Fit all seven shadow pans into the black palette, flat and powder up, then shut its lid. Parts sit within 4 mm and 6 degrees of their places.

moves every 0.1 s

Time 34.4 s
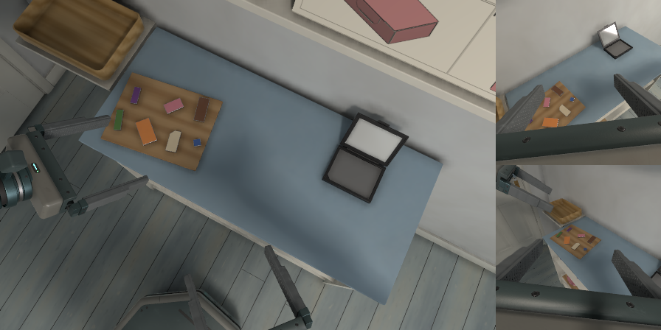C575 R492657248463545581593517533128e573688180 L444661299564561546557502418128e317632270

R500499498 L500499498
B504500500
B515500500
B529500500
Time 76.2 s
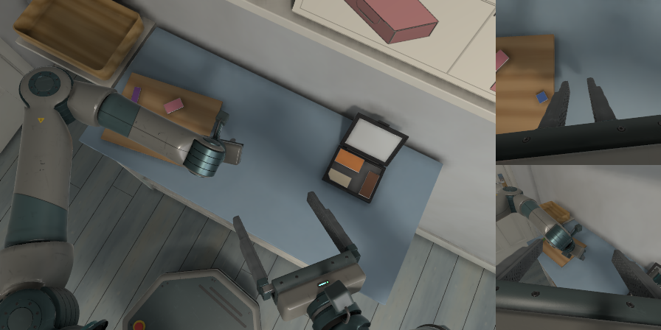C575 R511657271463545581593517533128e592688203 L484745332511589544598499478033e398674330

L430500517499495501500e430496485
L430500517500495501500e431495481
L431499517500495501500e431493478
L431500517500494500500e432493473
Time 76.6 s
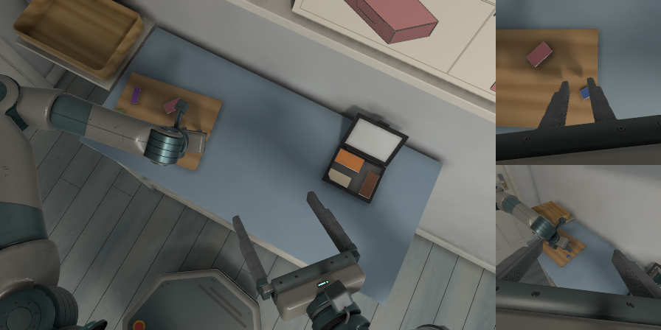C575 R511657271463545581593517533128e592688203 L460745338507590544599500484033e373672325

L431499517500494500500
L431499517500494500500
L431499517500495501500
L431500517500495501500
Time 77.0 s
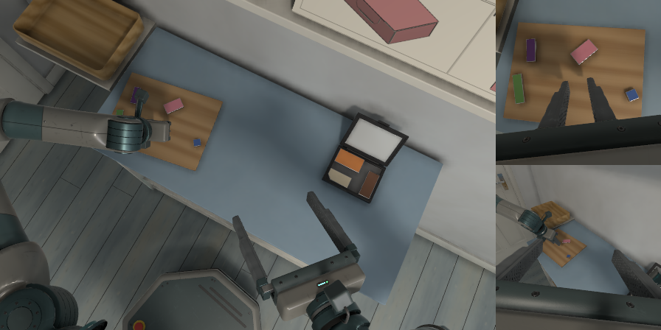C575 R511657271463545581593517533128e592688203 L434745345504590544600500491033e350670313

L432500517500496501500
L433501517500497500500
L439502515500498500500
L448503512
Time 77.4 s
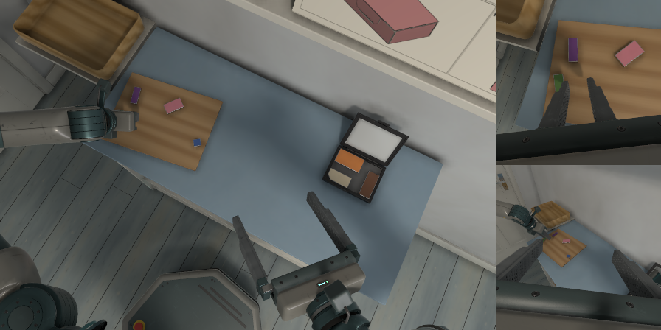C575 R511657271463545581593517533128e592688203 L412746351503590544600500494033e333667298

L463504508
L476506505
L487507503
L494506501
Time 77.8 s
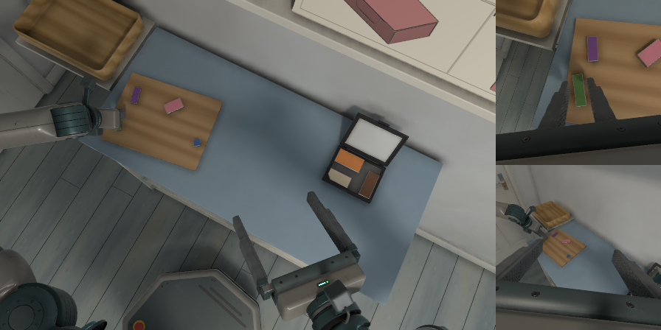C575 R511657271463545581593517533128e592688203 L404748353502590544600500494033e327666291

hold
hold
hold
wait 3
L502499498
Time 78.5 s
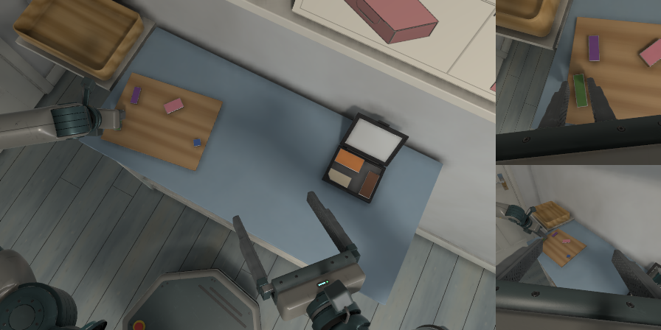C575 R511657271463545581593517533128e592688203 L404749353502590544600500495033e327666291

hold
hold
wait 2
L500501498
L500504498
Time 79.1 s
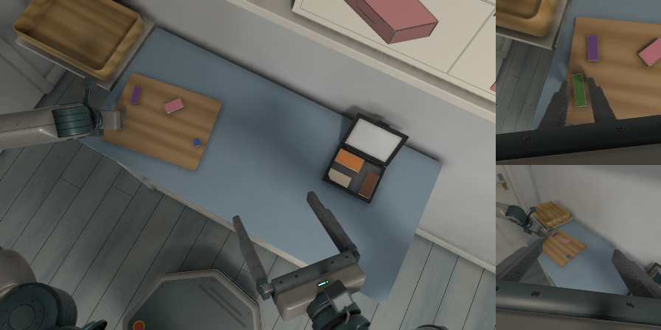C575 R511657271463545581593517533128e592688203 L404750353502590544600500495033e327666292

L500507498
L500507499
L500506499
L500504499
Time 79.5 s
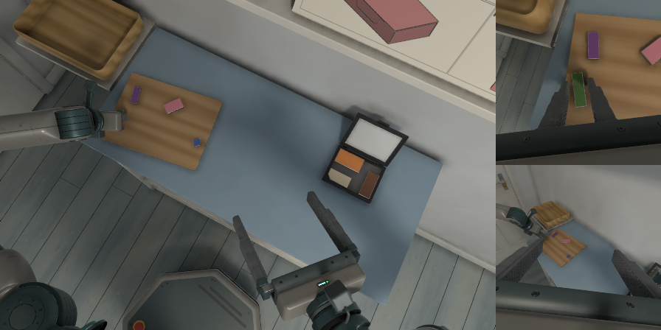C575 R511657271463545581593517533128e592688203 L404752353502590544600500495033e327666292

L500502499
hold
hold
L500499499500500500479
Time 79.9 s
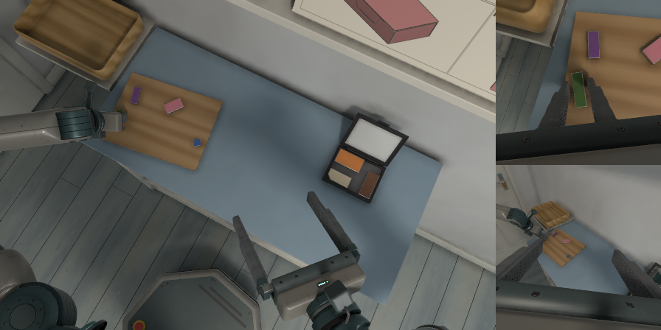C575 R511657271463545581593517533128e592688203 L404753353502590544600500495033e328666292

hold
hold
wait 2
L500497498
L500493498
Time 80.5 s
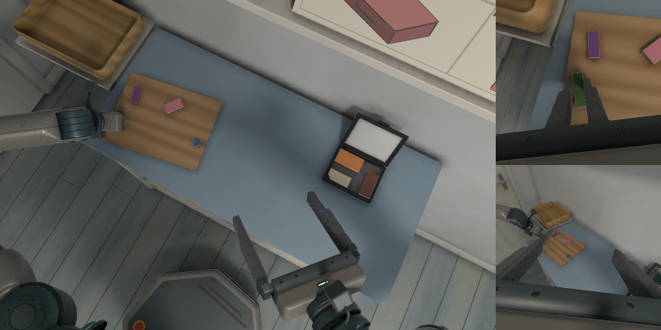C575 R511657271463545581593517533128e592688203 L404753353502590544600500495020e328666292

L502488498
L505483498
L517483495500503500500
L531485492500507500500
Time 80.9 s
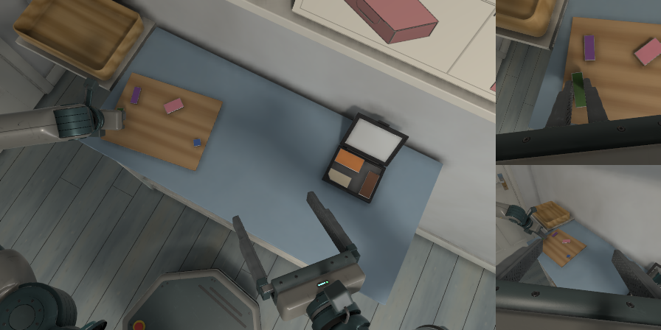C575 R511656271463545581593517533128e592688203 L407748352503590544600500493020e328666292

L547489489500514500500
L557492487500519500500
L561494486500523500500
L563495485500524500500
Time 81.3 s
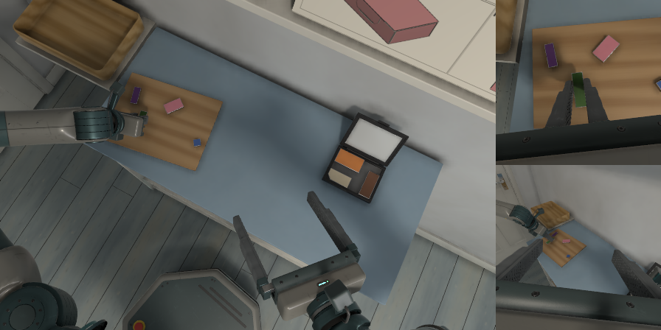C575 R511657272463545581593517533128e592688203 L423746349511590542597500475020e335668300

L563496484500524499500e532504529
L564497484500524499500e535502530
L564497484500525499500
L563497484500525500500
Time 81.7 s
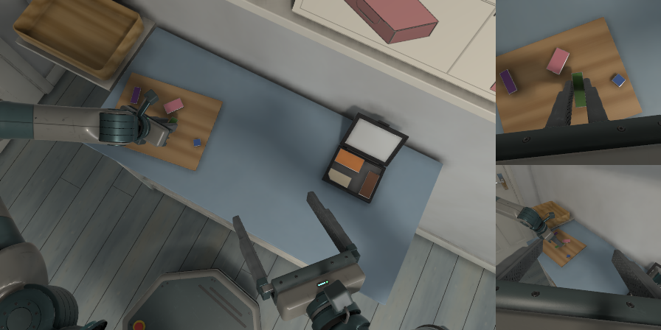C575 R511657271463545581593517533128e592688203 L447745343524590537584500446020e346669310

L563497484500525499500
L563498483500524499500
L563498483500524499500
L563498483501524500500e546502524
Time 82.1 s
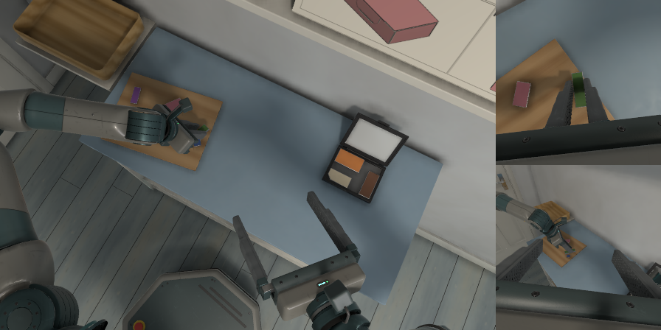C575 R511657272463545581593517533128e592688203 L468745338533590528565500424020e360671319

L563498483501524499500e549501522
L563498483500525499500e549500520
L562498483500525499500e551500518
L562498483500524500500
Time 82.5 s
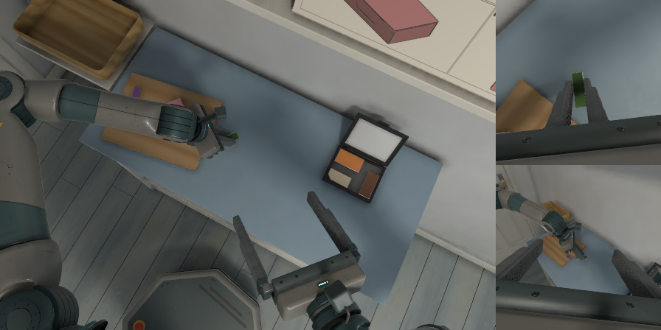C575 R511657271463545581593517533128e592688203 L490745333540590518541500409020e377671326

L562499483500524500500
L562499483500524499500
L562498483500524499500
L562498483500524499500e559502507
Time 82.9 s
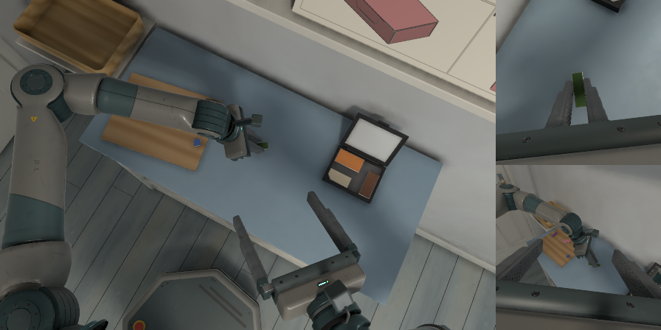C575 R511657272463545581593517533128e592688204 L511745328543590505514499401020e395672330

L562498483501524499500e560499505
L561499483501524499500
L561499483501524499500
L560499483500524500500
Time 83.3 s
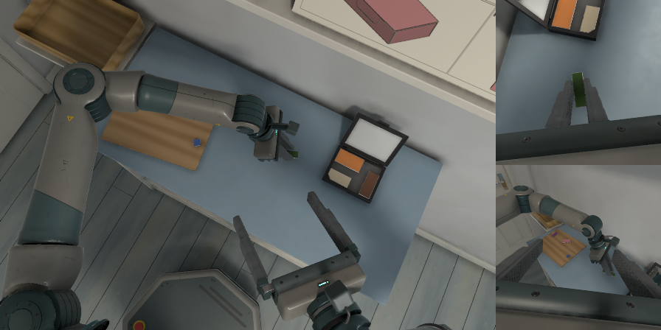C575 R511657271463545581593517533128e592688204 L531745322543590493485500401020e415672331

L560500483500524500500
L561501483500524499500
L562502483500521499500
L562501484501516499500
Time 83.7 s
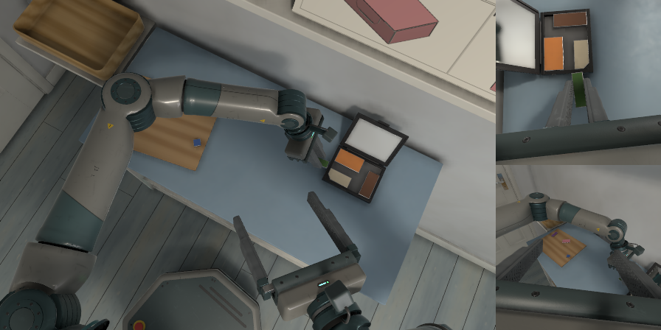C575 R511657271463545581593517533128e592688204 L552746317540590481459499409020e438675328

L556502485501510499500
L548504487
L534507491
L522509494
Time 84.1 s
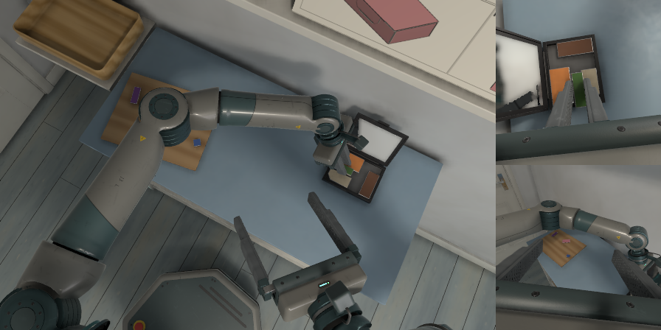C575 R511657271463545581593517533128e592688204 L568748313539590479453499412020e456678321

L511508497
L504507499
hold
hold
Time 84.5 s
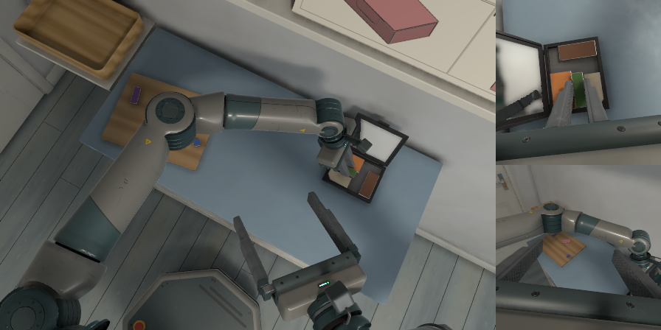C575 R511657271463545581593517533128e592688204 L570750313539590479454500411020e459680319

hold
L499499499
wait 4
L498499500
hold
hold
hold
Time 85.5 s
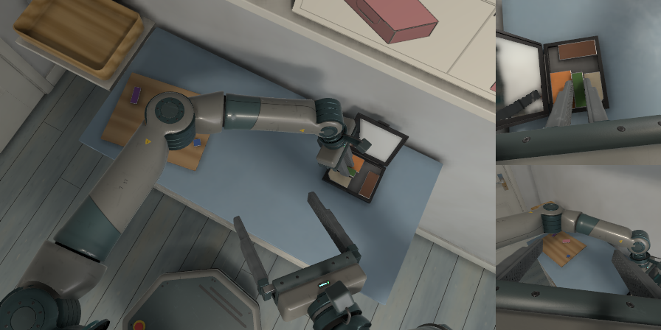C575 R511657271463545581593517533128e592688204 L570750313539590479454500411020e459680319

hold
L499499499
L499500499
L499501499
L499503499
L499503499
L499504499
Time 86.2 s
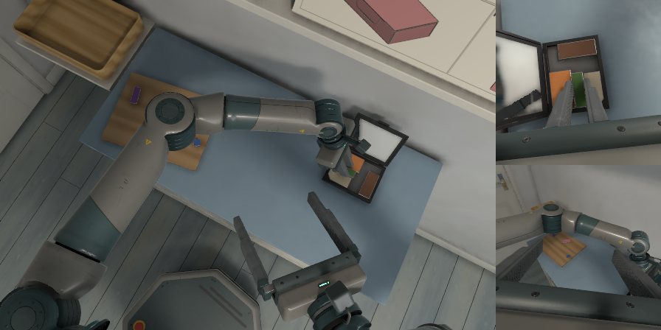C575 R511657271463545581593517533128e592688204 L570751313539590479454500411020e459680319

L498502500
L497501500
hold
L498499500500500500515
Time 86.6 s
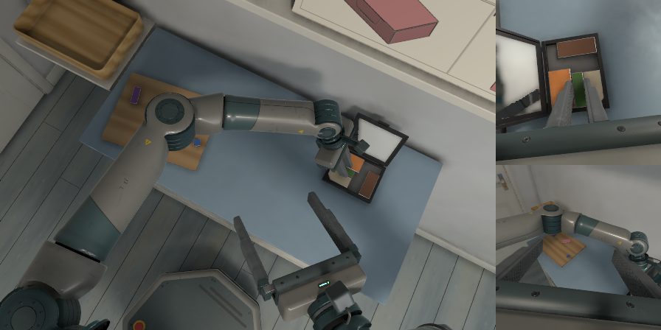C575 R511657271463545581593517533128e592688204 L569752313539590479454500411020e458681319

L499499500500500500507
hold
hold
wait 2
L499496499
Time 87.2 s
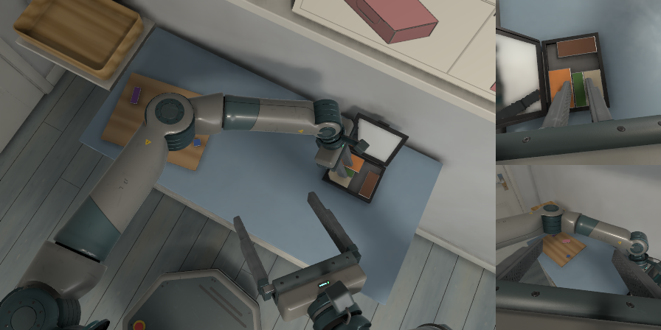C575 R511657271463545581593517533128e592688204 L569752313539590479454500411027e458681319

L499493499500500500517
L498488500
L494485501
L482484506500497500500
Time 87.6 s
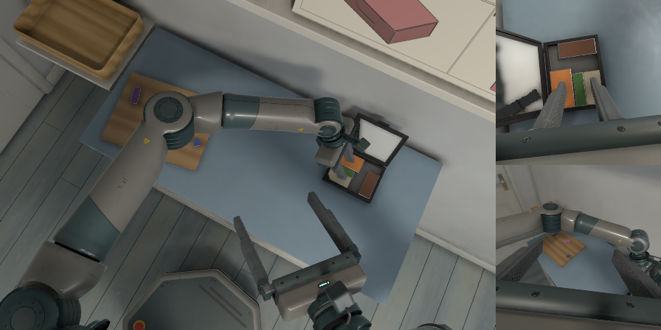C575 R511657271463545581593517533128e592688204 L569750313539590479454500411044e458679320

L469486511500494500500
L454489518500490500500
L444492521500488500500
L439495524500486500500
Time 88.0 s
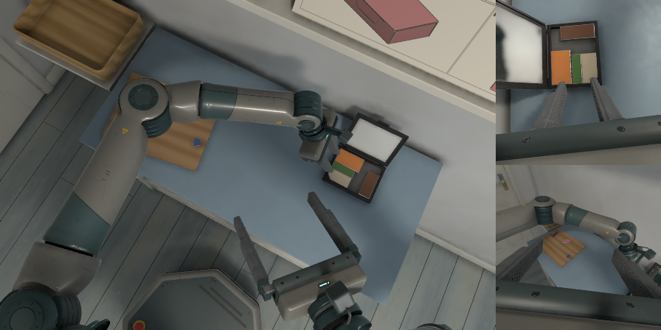C575 R511657271463545581593517533128e592688204 L556746319541590484463500407044e443676326

L437497524499485500500
L437497524499485500500
L437498524499485500500e436495508
L437498524500485500500e439493505
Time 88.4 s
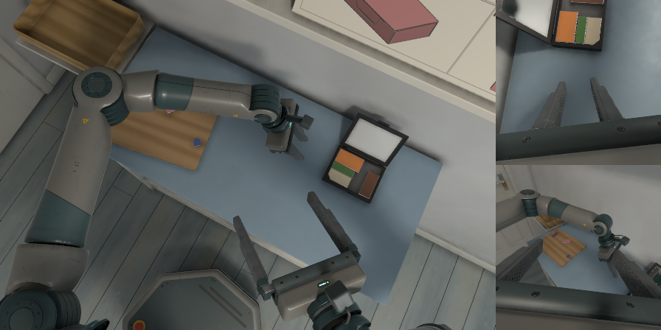C575 R511657271463545581593517533128e592688204 L535745327544589491479500402044e421674331

L437499524500485500500
L437499524500485500500
L437498525500485500500
L436499525499485501500
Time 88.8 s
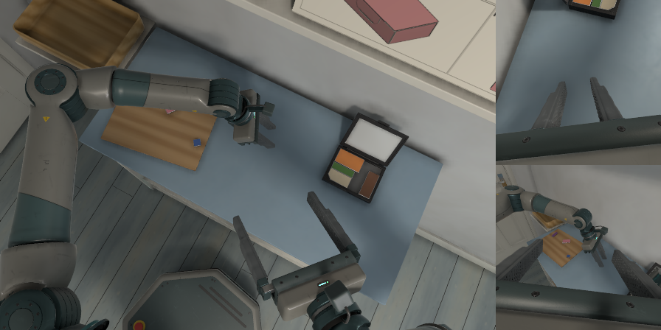C575 R511657271463545581593517533128e592688204 L514745336546589499497500400044e399673331

L436499525499485501500
L437499524500485501500e446495488
L437499524500485500500e446495485
L437499524500485500500e448495483
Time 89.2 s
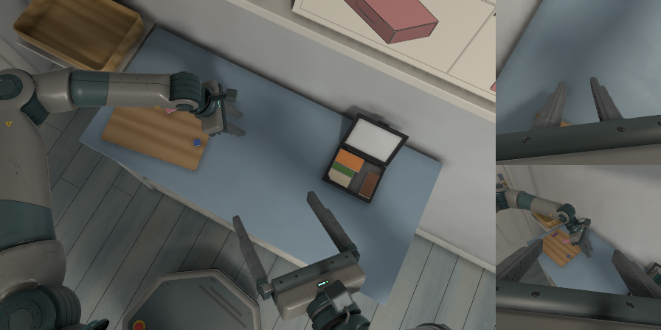C575 R511657271463545581593517533128e592688204 L492745345545589507515500401044e379671327

L437500525500485500500
L437500524500485500500
L436500524500484500500
L436500524500485500500
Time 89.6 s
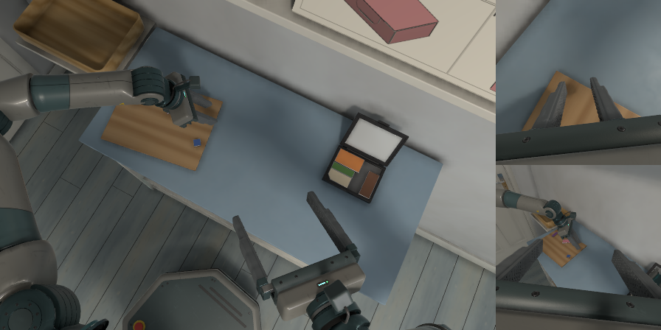C575 R511657271463545581593517533128e592688204 L471745354543589515533500405044e361671319

L438501524500487501500
L444502521500491501500
L453504517
L466506512
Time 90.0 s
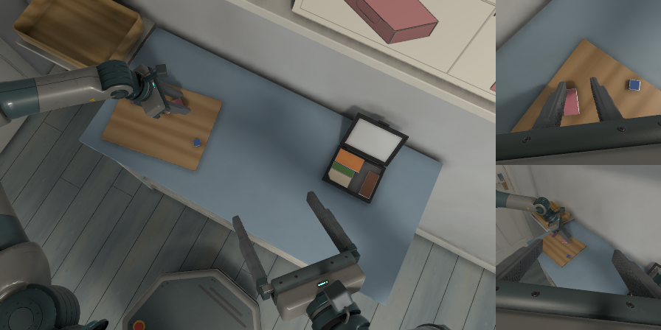C575 R511657271463545581593517533128e592688204 L453746361541589519543499410044e348671311

L478507508
L489507503
L495506500
hold
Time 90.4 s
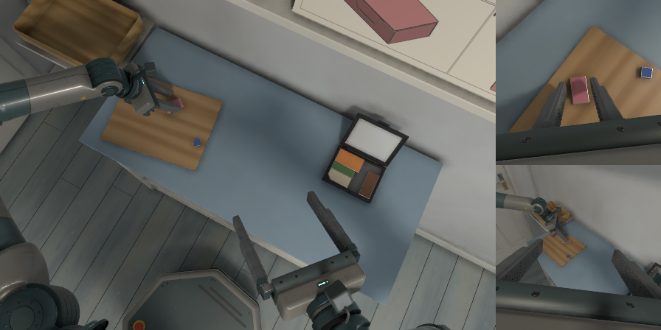C575 R511657272463545581593517533128e592688204 L445749363541589519544499410044e345671309

hold
hold
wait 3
L502498499
hold
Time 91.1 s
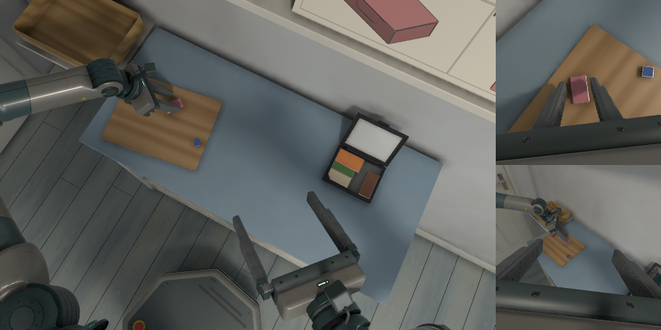C575 R511657271463545581593517533128e592688204 L445749363541589520544500410044e345671309

hold
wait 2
L500501498
L500504498
L500507498
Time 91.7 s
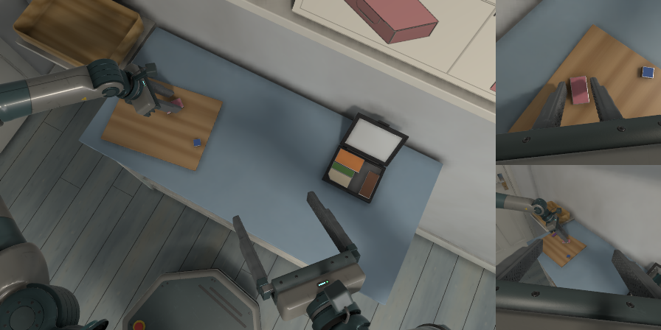C575 R511657271463545581593517533128e592688204 L446750363541589520544500410044e346671310

L500508499
L500507499
L500505499
L500503498
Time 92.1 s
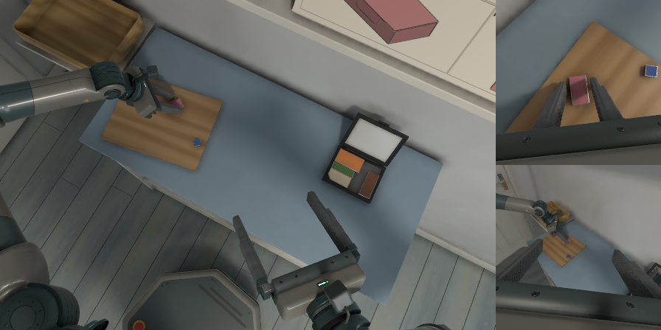C575 R511657272463545581593517533128e592688204 L446753363541589520544500410044e346672310

hold
hold
L500499499
L500499499501500500479
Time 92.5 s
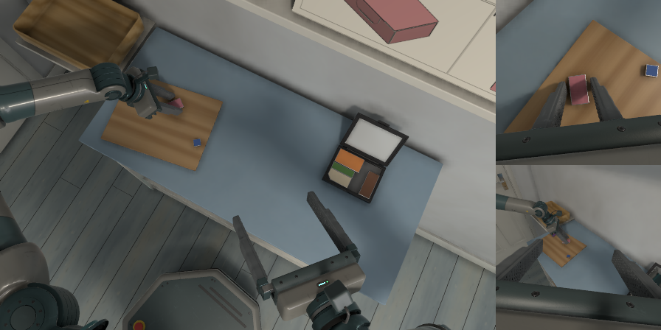C575 R511657271463545581593517533128e592688204 L446753363541589520544500410044e346672310

hold
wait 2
L500498499
L500496499
L500493499
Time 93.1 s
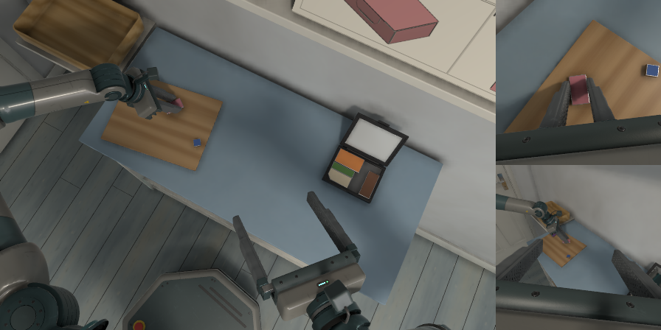C575 R511657271463545581593517533128e592688204 L446753363541589520544500410031e346672310

L501487498
L505483497
L516482492500499500500e508494507
L530484486500497500500
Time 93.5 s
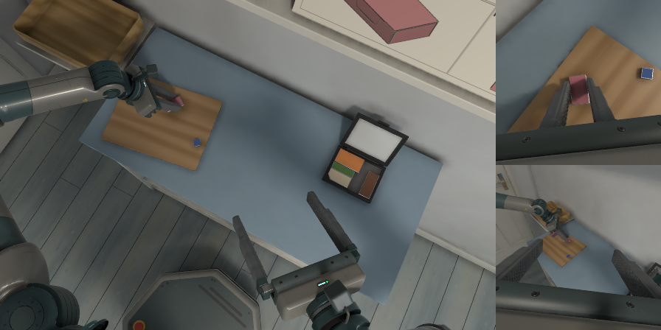C575 R511657271463545581593517533128e592688204 L446750363541589520544500410031e346671310

L545487480500494500500
L554491476500492500500
L560494473500491500500
L562495472500491500500
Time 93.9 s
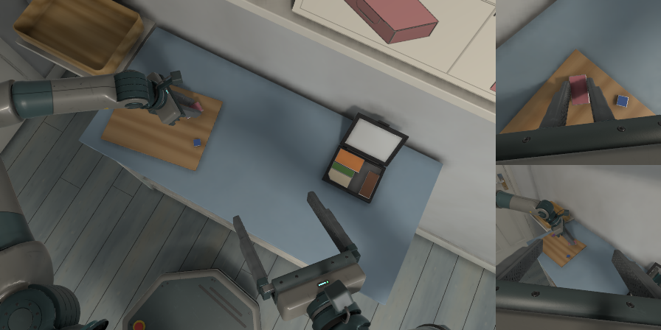C575 R511657271463545581593517533128e592688204 L464746356539589523551500414031e357671317

L563496471500491500500e558503528
L563497472500491499500e563502526
L563497471500490499500
L562497472500490499500
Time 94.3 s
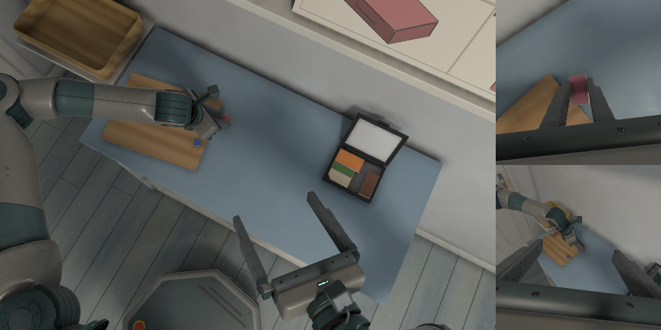C575 R511657272463545581593517533128e592688204 L482745348536589527559500419031e377672326

L562497472501490500500
L562498472501491500500
L562499472501491500500e577505509
L562499471500491500500e579505504
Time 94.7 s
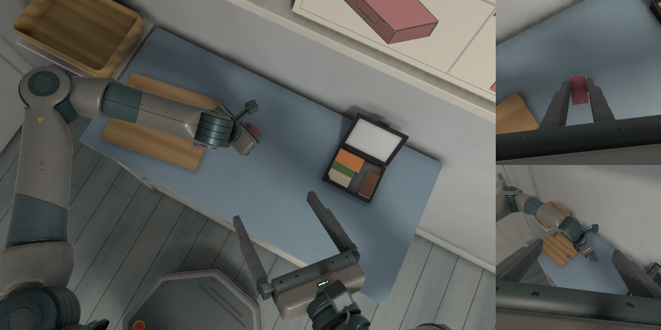C575 R511657272463545581593517533128e592688204 L503745339533589531568500427031e401674331

L563498471500490500500e579503500
L562498471500490500500e579504495
L562499472501490499500e578505490
L562499472501491499500e577505485
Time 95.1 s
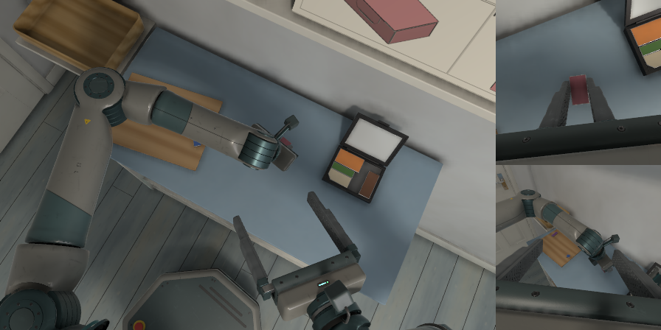C575 R511657271463545581593517533128e592688204 L527745328529589535577500436031e427675330

L562499472501491499500
L562499471500491500500
L561500471500491500500
L561500471500491499500
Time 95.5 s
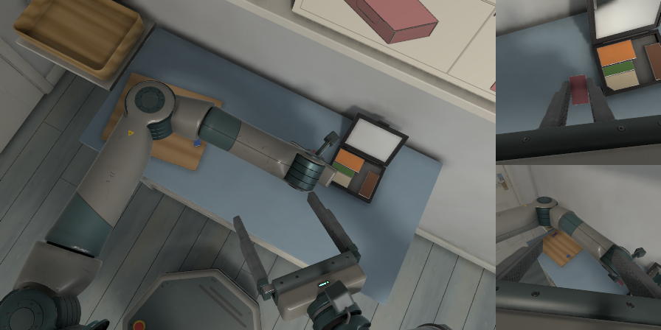C575 R511657271463545581593517533128e592688204 L546745320525589537583500444031e452677323

L561501472501491499500
L560501473501493499500
L554502475501495499500
L546504479
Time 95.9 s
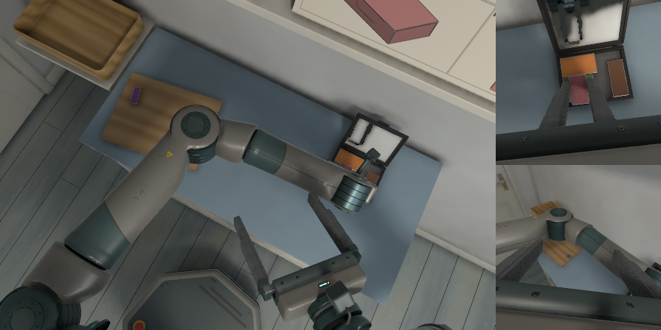C575 R511657271463545581593517533128e592688204 L567746311521589540588501453031e474679310

L532507485
L520509491
L509508496
L503506499
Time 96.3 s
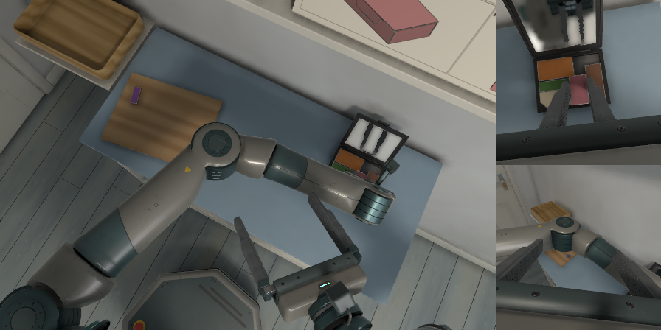C575 R512657271463545581593517533128e592688204 L578749306521589541589500454031e482681303

L500503500
hold
hold
hold
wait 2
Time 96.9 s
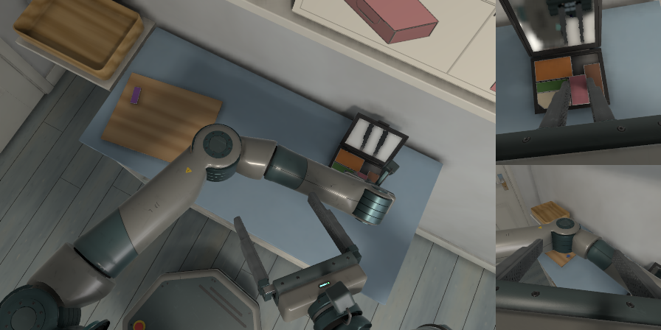C575 R512657271463545581593517533128e592688204 L578750306521589541589500454031e483681303

L498499500e500497500
L497499501
hold
hold
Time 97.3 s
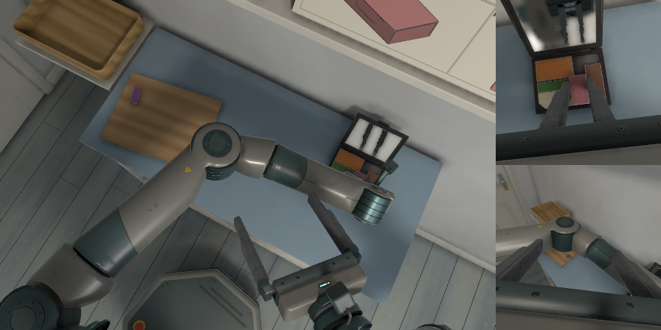C575 R512657271463545581593517533128e592688204 L578750306521589541589500454031e482680303

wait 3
L498500500
L498502500
L498503500
L499503499
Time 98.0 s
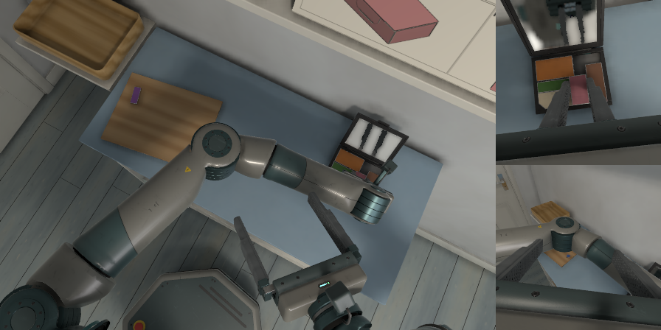C575 R512657271463545581593517533128e592688204 L578751306521589541589500454031e482681303

L499503499
L499502499
L499501499
hold
